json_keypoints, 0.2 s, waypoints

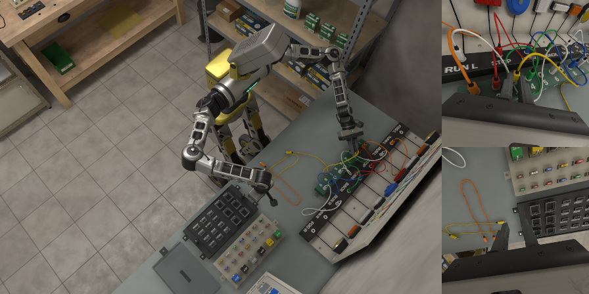R 470 -330 1027, 0 0 -100, 0 -100 0, 28. L 634 205 907, 76 -42 -49, -48 -88 0, 12. Base. Camera 726 -736 2469, -34 29 -89, 71 70 -5
{"right": {"points": [469.7, -330.2, 1147.5, 469.9, -306.3, 1027.5, 469.9, -354.0, 1027.5]}, "left": {"points": [542.0, 255.7, 965.5, 626.2, 191.3, 907.1, 641.4, 219.1, 906.9]}, "base": [0.0, 0.0, 0.000]}

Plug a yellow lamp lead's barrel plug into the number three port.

{"right": {"points": [469.9, -330.0, 1147.3, 470.1, -306.2, 1027.3, 470.1, -353.9, 1027.3]}, "left": {"points": [541.3, 255.5, 950.4, 628.1, 196.4, 891.5, 637.7, 213.9, 891.4]}}
